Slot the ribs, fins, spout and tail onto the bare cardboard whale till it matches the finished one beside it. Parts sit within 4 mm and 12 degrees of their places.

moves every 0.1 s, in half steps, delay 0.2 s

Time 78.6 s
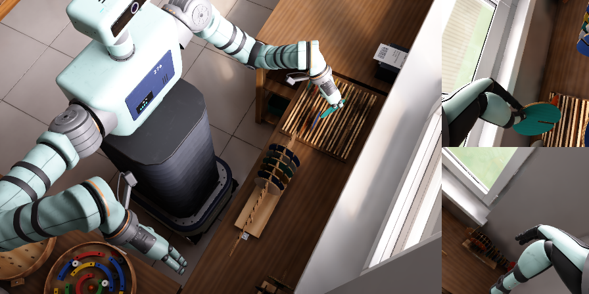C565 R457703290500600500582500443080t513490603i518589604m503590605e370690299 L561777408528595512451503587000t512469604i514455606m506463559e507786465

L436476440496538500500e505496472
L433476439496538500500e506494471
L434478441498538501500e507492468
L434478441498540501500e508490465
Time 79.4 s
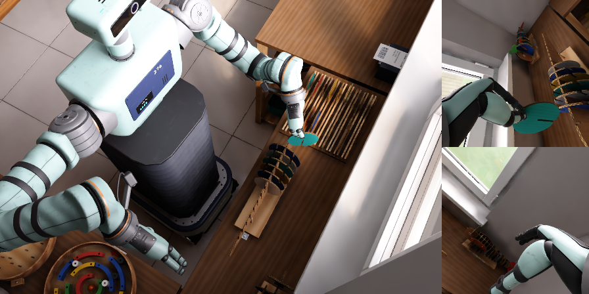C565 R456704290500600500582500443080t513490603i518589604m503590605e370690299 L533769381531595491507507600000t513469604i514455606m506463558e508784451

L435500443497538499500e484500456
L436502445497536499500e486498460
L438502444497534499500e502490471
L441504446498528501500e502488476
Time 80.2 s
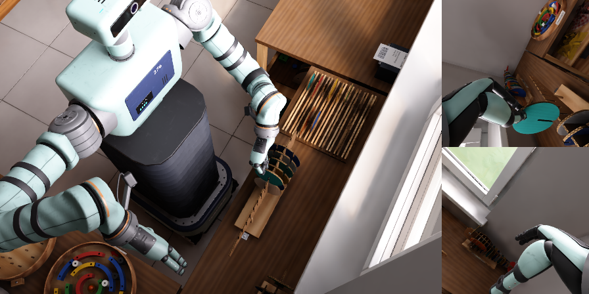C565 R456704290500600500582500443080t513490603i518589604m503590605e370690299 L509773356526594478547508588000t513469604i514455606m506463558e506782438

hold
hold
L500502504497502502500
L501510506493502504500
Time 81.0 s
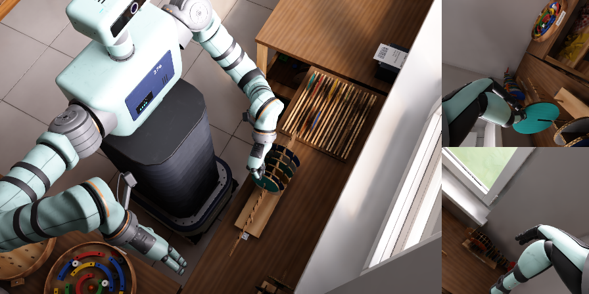C565 R456704290500600500582500443080t513490603i518589604m503590605e370690299 L508780356524594474547512587000t513469604i514455606m506463558e503786442

L501522502
L499506503
hold
hold
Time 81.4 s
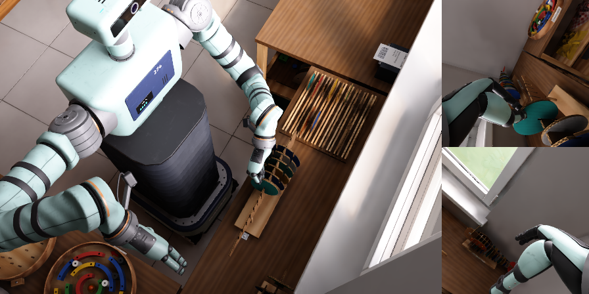C565 R456704290500600500582500443080t513490603i518589604m503590605e370690299 L508786356524594474547512587000t514469605i514455606m506463558e502787445

L499500503503510498500
L499504503507518496500
L501514502507512496500
L501528502
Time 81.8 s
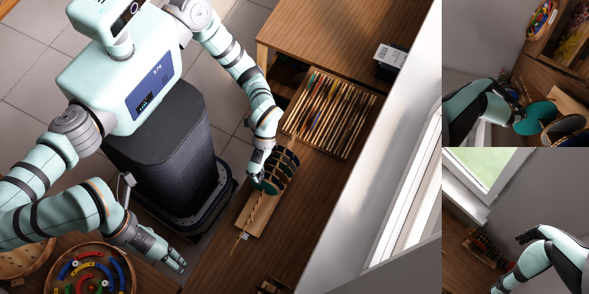C565 R456704290500600500582500443080t513490603i518589604m503590605e370690299 L508787356524594475553509584000t514469605i514455606m506463558e503786445

L498538501505502497500
L497544502508500493500t500497499e482512501
L497542502509500492500e483512498
L498538501509500495500e487508498
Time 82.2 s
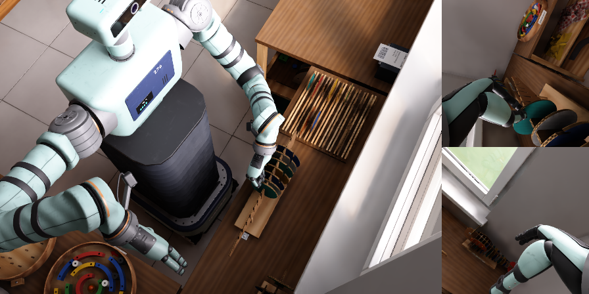C565 R456704290500600500582500443080t513490603i518589604m503590605e370690299 L508795356526594479555503583000t514469605i514455606m506463558e501788446

L499522503505500497500
hold
hold
L499498503i500502499
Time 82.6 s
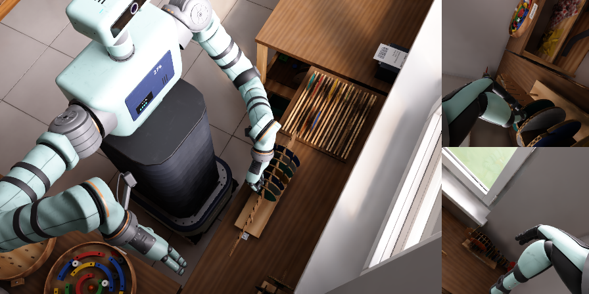C565 R456704290500600500582500443080t513490603i518589604m503590605e370690299 L508801356528594483555498583000t513469604i514455606m506463558e499789446

Lt500499500i500501500
Lt500501500i500499500
L498492501t500502500i500499500
L500480500t500502500i500499499
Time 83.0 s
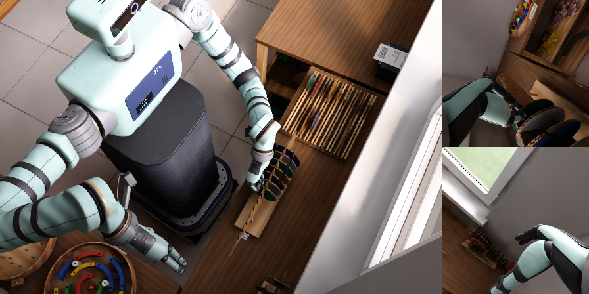C565 R456704290500600500582500443080t513490603i518589604m503590605e370690299 L508801356528594483555498583000t513469605i513454606m506463558e499789446

L502466503t500503500i499496500
L505446513t500504500i498489501m500500501
L513434523500498500500i498487500m500500502
L529454543500490500500t500501500i499491500m500500503e524488521
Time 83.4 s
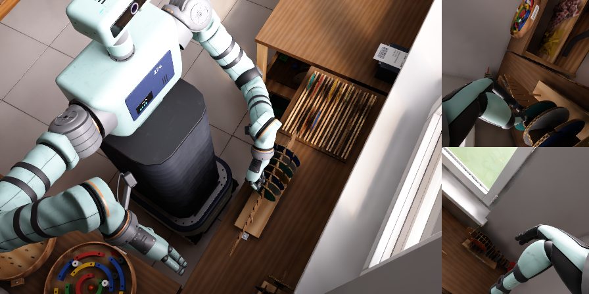C565 R456704290500600500582500443080t513490603i518589604m503590605e370690299 L509794356529594483555498583001t513473605i513454606m506463558e503786445

L544480565500480500500i500498498m500500503e511502547
L548496572500470500500t500499500i500501499e503510558
L547500570498464501500e496510558
L548502567498464501500i500501500e493510555
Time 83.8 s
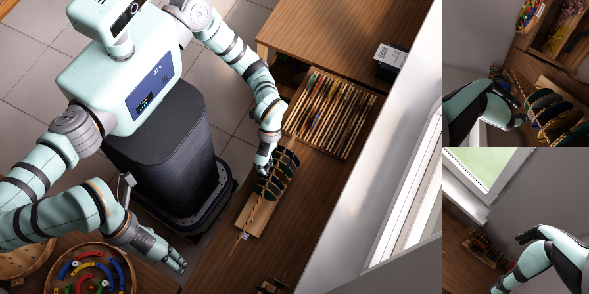C565 R456704290500600500582500443080t513490603i518589604m503590605e370690299 L517788368531594487543498590006t513474605i513447605m506463561e506786453

L547502565500464500500e492508551
L547502565500462500500m500500501e490508547
L547502565500462500500e489506545
L545504566500462500500e487504542
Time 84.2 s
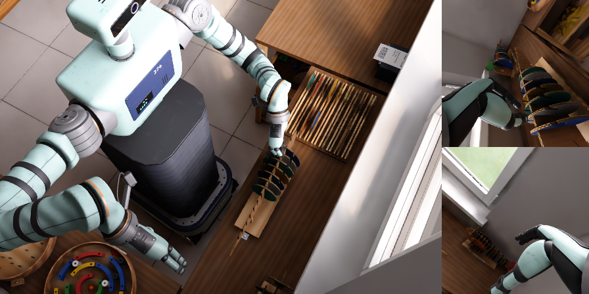C565 R456704290500600500582500443080t513490603i518589604m503590605e370690299 L527789383532594495516500599005t513473605i513448605m506463562e504788465

L545504566500462500500e485504541
L547508565500462500500e483504538
L547512565500462500500e481506534
L545516566500462500500e479506531
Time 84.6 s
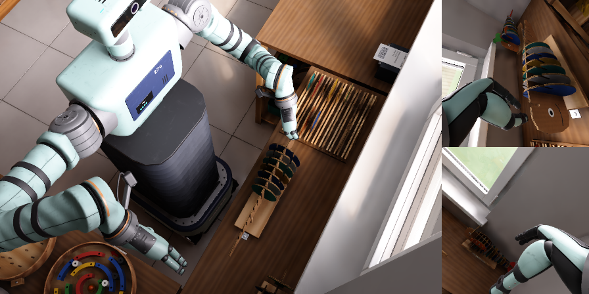C565 R456703290500600500582500443080t513490603i518589604m503590605e370690299 L538790398532595504487500599005t513473605i513448605m506463562e500789475

L545518566502462499500e478504529
L547518565502462499500e480504525
L547516565500462500500e482504522
L547518565500462500500e483504519
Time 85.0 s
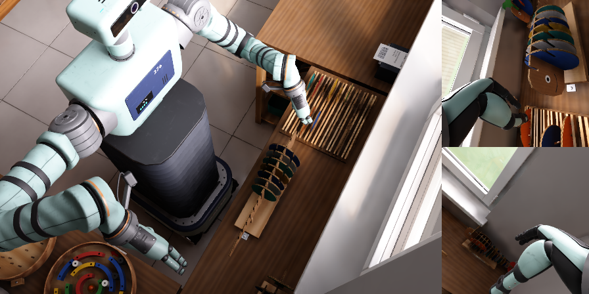C565 R457703290500600500582500443080t513490603i518589604m503590605e370690299 L548795412529595513459500591005t513473605i513448605m506463562e495790482

L547518565500462500500e486502515
L547518565500462500500e488502511
L547518565500462500500
L547516565502462499500
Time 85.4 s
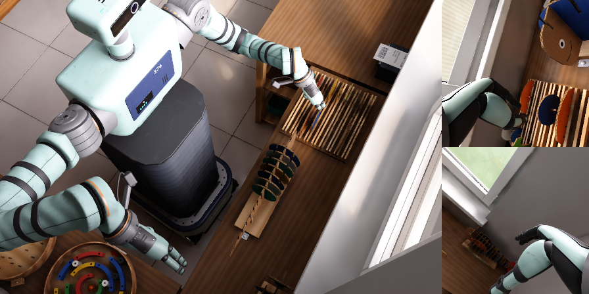C565 R457703290500600500582500443080t513490603i518589604m503590605e370690299 L558799427523595520435500576005t513473605i513448605m506463563e492790486

L547516565502464499500
L546518564499466498500
L545520562499472498500
L537522552500484500500
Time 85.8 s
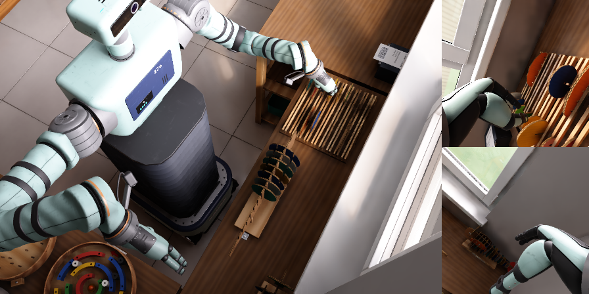C565 R457703290500600500582500443080t513490603i518589604m503590605e370690299 L568803442517595525417500555005t513473605i513448605m506463563e491790488

L527522540
L515512522
hold
hold
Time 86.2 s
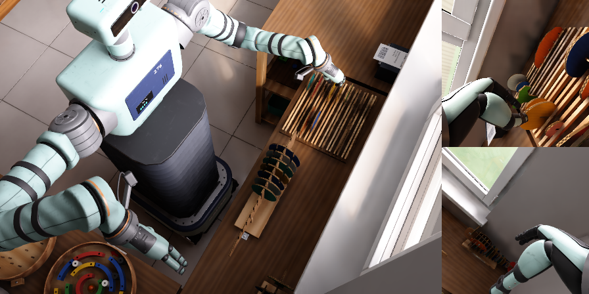C565 R457703290500600500582500443080t513490603i518589604m503590605e370690299 L575808450515595527413500549005t513473605i513448605m506463563e492789491

hold
L498498501
L498500501t500497500i500503500
L499508498t500494500i501505500
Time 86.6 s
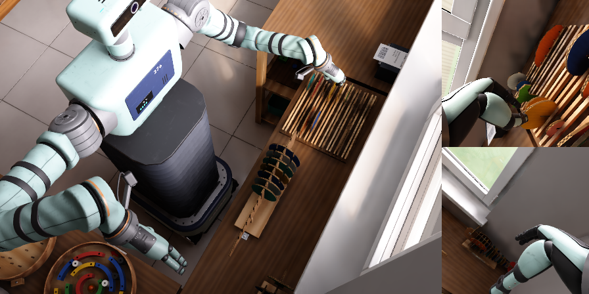C565 R457703290500600500582500443080t513490603i518589604m503590605e370690299 L575808450515595527413500549005t513473605i513448605m506463563e492789491

L497516495502500499500i501506500
L497516499t500494500i501506500
L499512503t500495500i501506500
Lt500498499i500503499
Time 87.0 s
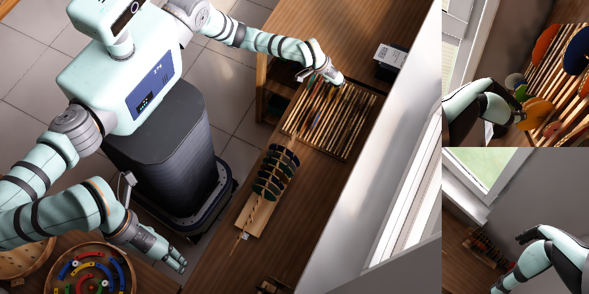C565 R457703290500600500582500443080t513490603i518589604m503590605e370690299 L574811450515595527413500549000t513468605i514453606m506463563e491789490

L499498503t500497498i500505498m500500498
L499482503i500503498m500500497
L498464501i500501499
L496444498i500500499m500500498
